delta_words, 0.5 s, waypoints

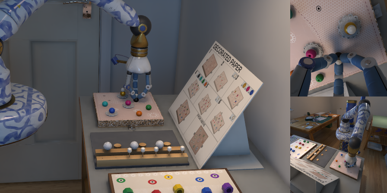R 1 642 1616, -1 100 -3, 76 3 65, 7, tips 0 -11 145, 10 5 145, -10 6 145. Base. Camera 1474, 2 37 93, 100 -5 0

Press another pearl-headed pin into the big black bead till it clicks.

R right 0 tipaway 0 open 4t500498500i502500500m498500500 B500500500
